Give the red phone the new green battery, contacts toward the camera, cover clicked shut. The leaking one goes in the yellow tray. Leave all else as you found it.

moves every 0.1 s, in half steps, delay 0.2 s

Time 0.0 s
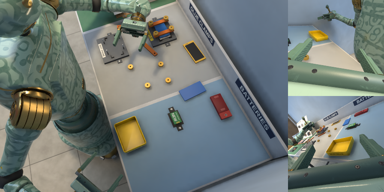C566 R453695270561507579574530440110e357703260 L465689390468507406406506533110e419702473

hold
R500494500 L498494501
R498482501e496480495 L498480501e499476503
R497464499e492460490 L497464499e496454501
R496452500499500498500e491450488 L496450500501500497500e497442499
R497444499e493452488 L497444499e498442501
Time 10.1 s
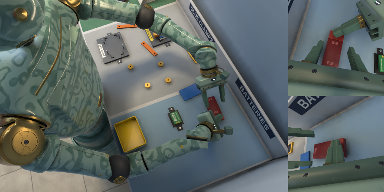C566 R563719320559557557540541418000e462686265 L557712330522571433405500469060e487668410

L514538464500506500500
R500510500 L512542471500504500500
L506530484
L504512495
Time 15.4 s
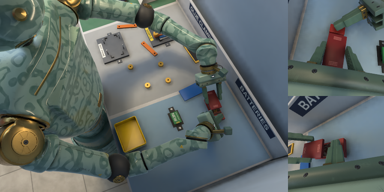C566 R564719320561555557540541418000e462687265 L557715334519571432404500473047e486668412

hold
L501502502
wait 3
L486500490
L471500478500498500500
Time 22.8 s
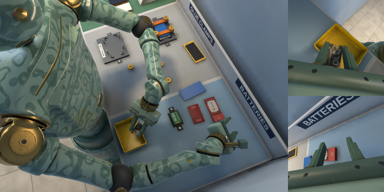C566 R569707306560556557539541418050e466680256 L470712300454569444422500563033e483675402

hold
hold
hold
L503520501
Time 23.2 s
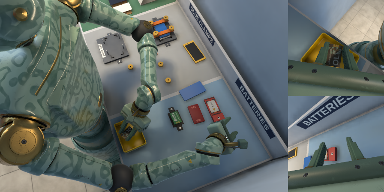C566 R569707306560556557539541418050e466680256 L462712298450570449429500570033e483675398

L503538501
L501548502
L504546502
L503530501
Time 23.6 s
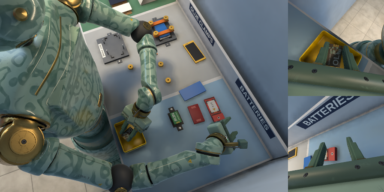C566 R569707306560556557539541418050e466680256 L463716298450569449429500570033e482677398

L500512500500500500511
hold
L500496500
L501476502
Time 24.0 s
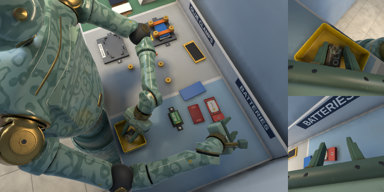C566 R569707306560556557539541418050e466680256 L464722298450569448428500570044e480679398

L504456502500498500500
L517452508500490500500
L533462514500480500500
L546478518500470500500
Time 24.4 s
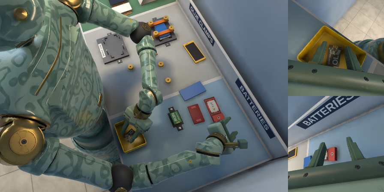C566 R569707306560556557539541418050e466680256 L464718298450569448428500569044e482677399

L549492520502464499503
L553498522502462499500
L559500523500462500500
L560502525500462500500
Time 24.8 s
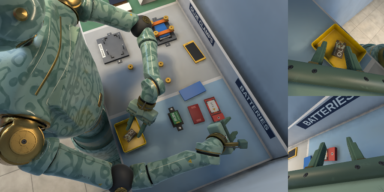C566 R569707306560556557539541418050e466680256 L473713302461570440416500554045e482676407

L560500525500462500500
L558500526500462500500
L558502526502462499500e480512528
L561502526502462499500
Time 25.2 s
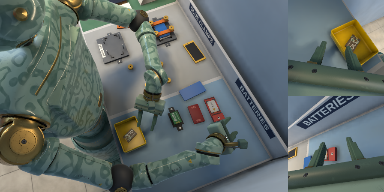C566 R569707306560556557539541418050e466680256 L485713307479570432404500528047e479677415

L558500526500462500503
L559500527502460499500
L559500527502460499500
L559500527501462497500
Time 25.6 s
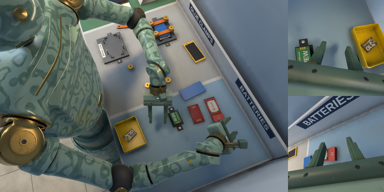C566 R569707306560556557539541418050e466680256 L498713312499570429400499501050e475679420

L554502526499466498500
L543500521500472500500
L530500516502480499500
L516498509502490499500
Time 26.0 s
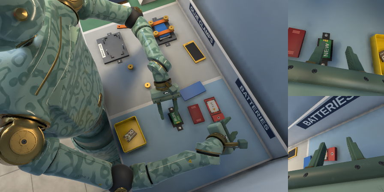C566 R569707306560556557539541418050e466680256 L511713318519570431404500473050e472680423

L504500502500496500500
hold
hold
hold
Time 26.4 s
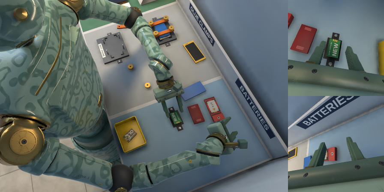C566 R569707306560556557539541418050e466680256 L515713320525571434407500464050e472681423

hold
L497498499
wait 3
L504510492500502500496
L508520487500504500495
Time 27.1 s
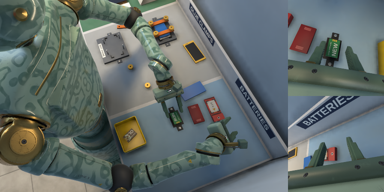C566 R569707306560556557539541418050e466680256 L515713320525571434407500464050e472681423

L508528487
L506530491
L502522496
L500510500
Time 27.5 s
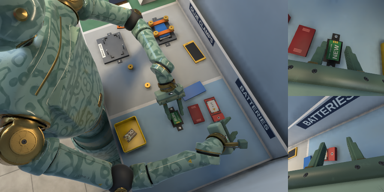C566 R569707306560556557539541418050e466680256 L516717318524571433406500466045e472682420

L500502500
hold
hold
L498498501500500500460
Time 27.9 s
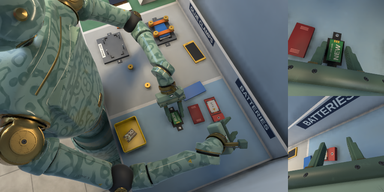C566 R569707306560556557539541418050e466680256 L517720318524571433406500466045e471683419

L498498501500500500460
L500498500500500500460
hold
L500496500
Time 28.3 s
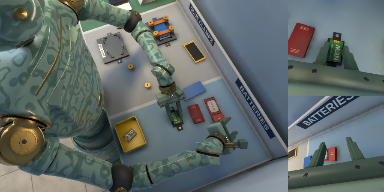C566 R569707306560556557539541418050e466680256 L517720318524571433406500466033e471683419

L504482502
L513468505
L541472514500502500500
L571484522500504500500
L588492527500506500500
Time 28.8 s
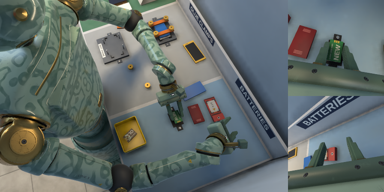C566 R569707306560556557539541418050e466680256 L518717318524571433406500466033e473681420

L594494528
L595496530502504499500
L592498530502504499500
L589498529499504498500
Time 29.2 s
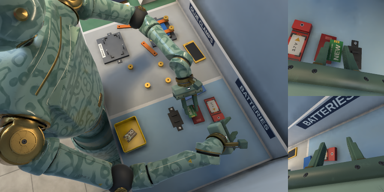C566 R569707306560556557539541418050e466680256 L535715323521571433405499469033e479675418

L582500525499504498500
L556512518
L526524509
L506520506
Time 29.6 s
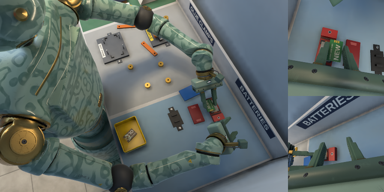C566 R569707306560556557539541418050e466680256 L554714329519570431404499473033e486669410

hold
hold
hold
L499506498
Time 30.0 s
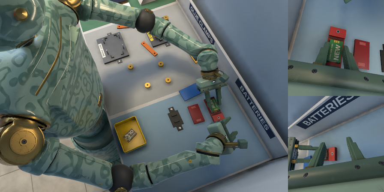C566 R569707306560556557539541418050e466680256 L558718330519570432404500473033e487669407

L499512498
L499512498
L497510499
L497510499
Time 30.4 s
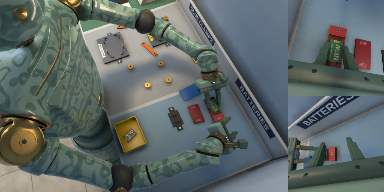C566 R569707306560556557539541418050e466680256 L558720330519571432404500473033e487669406

L499510498
L499512498
L501514497
L501516497
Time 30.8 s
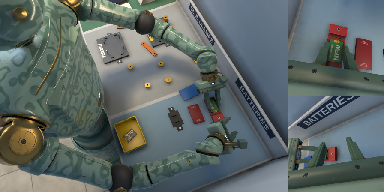C566 R569707306560556557539541418050e466680256 L558721330519570431404500473033e486670405

L499514498
L500508500
L498500501
L498494501
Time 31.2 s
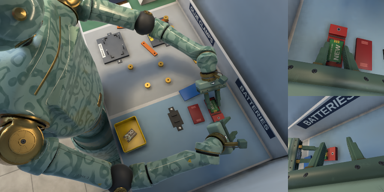C566 R569707306560556557539541418050e466680256 L558721330519570431404500473033e486670405

L500490500
hold
R497498499
hold
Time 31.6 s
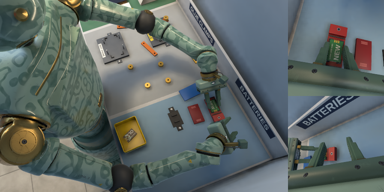C566 R569707306560556557539541418050e466680256 L558720330519571432404500473033e486670406

hold
L498502501
L498506501
L497506499
L499502498500500500511
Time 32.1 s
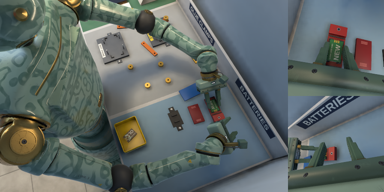C566 R569707306560556557539541418050e466680256 L558720330519571432404500473033e486670406

hold
hold
hold
L497494499
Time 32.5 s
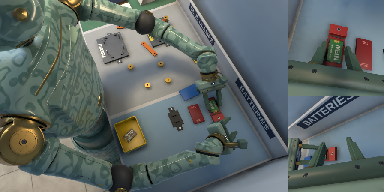C566 R569707306560556557539541418050e466680256 L558721330519571432404500473044e486670405

L490476499
L476460497500500500513
L443468490e481512547
L411486483500500500518
L414498483
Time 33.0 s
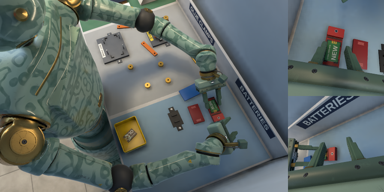C566 R569707306560556557539541418050e466680256 L556717329519571432404500473044e486669409

L433500487
L466500492
L488500496
hold
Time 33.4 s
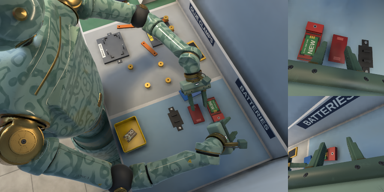C566 R569707306560556557539541418050e466680256 L540715327520571432404500472046e480674418

hold
hold
hold
L502512492500502500497
L505524482500502500496
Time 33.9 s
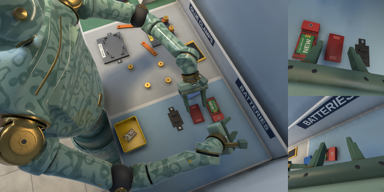C566 R569707306560556557539541418050e466680256 L538715326519571432404500472062e480674418

L503532479
L502534484
L500524493
L502510499
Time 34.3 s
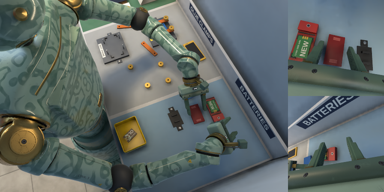C566 R569707306560556557539541418050e466680256 L539719323519571432404500473058e480675415

L500500500
hold
hold
L500500500500500500460
L500500500500500500460
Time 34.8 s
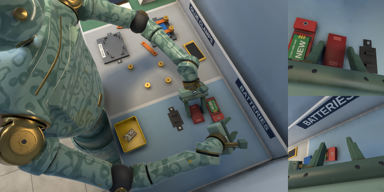C566 R569707306560556557539541418050e466680256 L539723322519571432404500473058e480677413

L500498500500500500460
L498498501500500500490
L498494501500500500490
L500480500500500500490
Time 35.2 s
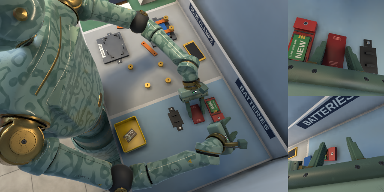C566 R569707306560556557539541418050e466680256 L539723322519571432404500473047e480677413

L507462503
L533460514
L561466526
L577478532
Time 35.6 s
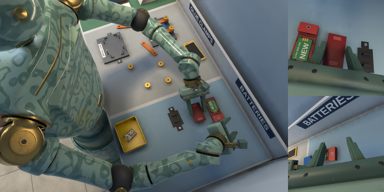C566 R569707306560556557539541418050e466680256 L540718323519571432404500473047e481675414

L576492533
L553510525
L525522512
L508520504502498499500
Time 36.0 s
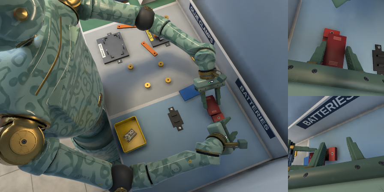C566 R569707306560556557539541418050e466680256 L556715329518571432404499474047e486669410

hold
hold
hold
L498506501
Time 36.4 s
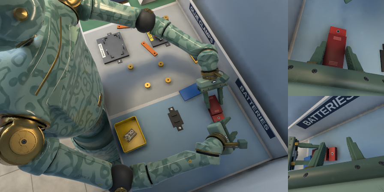C566 R569707306560556557539541418050e466680256 L558718330519571432404500473047e487669406

L498512501
L497512499
L499510498
L499512498
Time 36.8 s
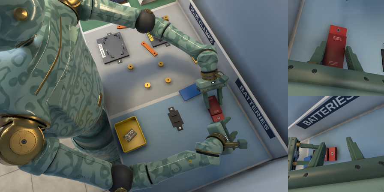C566 R569707306560556557539541418050e466680256 L558719330519571432404500473047e487669406

L499516498
L499520498
L499524498
hold
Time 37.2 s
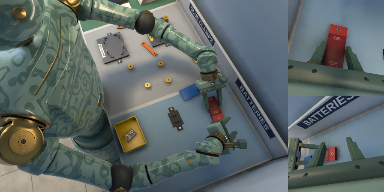C566 R569707306560556557539541418050e466680256 L558721330519570432404500473047e486670405

hold
L500510500
L498498501
L498490501
L498484501
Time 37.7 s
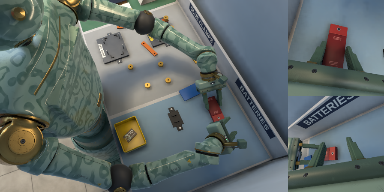C566 R568707306560556557539541418050e466680256 L558721330519570431404500473047e486670405

hold
hold
L500498500
hold
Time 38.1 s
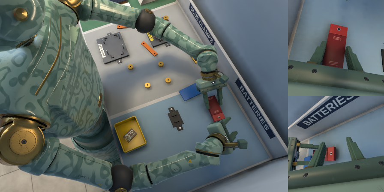C566 R569707306560556557539541418050e466680256 L558719330519571432404500473047e487669406

hold
hold
L498504501
L498510501
L499510498
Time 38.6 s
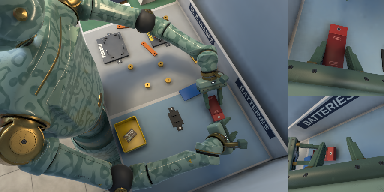C566 R569707306560556557539541418050e466680256 L558719330519571432404500473047e487669406

L499504498500500500511
hold
hold
hold
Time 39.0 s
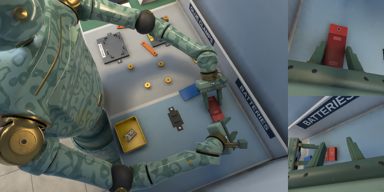C566 R569707306560556557539541418050e466680256 L558721330519571432404500473058e486669405

L498496501500500500504
L498480501
L496462505499500498508
L485446517
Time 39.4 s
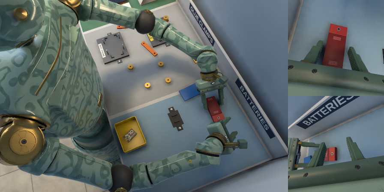C566 R569707306560556557539541418050e466680256 L558719330519571432404500473062e487669406

L469436533500500500507e489492566
L459436542
L455446545498500501503
L464460536
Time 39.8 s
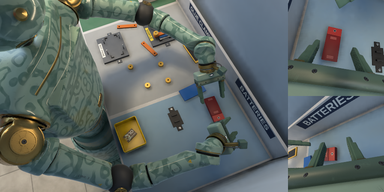C566 R569707306560556557539541418050e466680256 L553708335520571432404501473077e486667415

L475472527
L485486513
hold
hold
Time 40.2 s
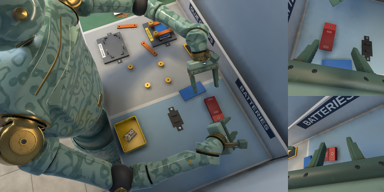C566 R569707306560556557539541418050e466680256 L547701342520571432404500473080e482665427

L500498500
hold
hold
hold
L501498502
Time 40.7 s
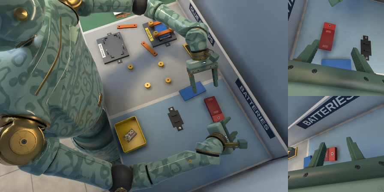C566 R569707306560556557539541418050e466680256 L546701342519570432404500473080e482665428

hold
hold
hold
hold
hold
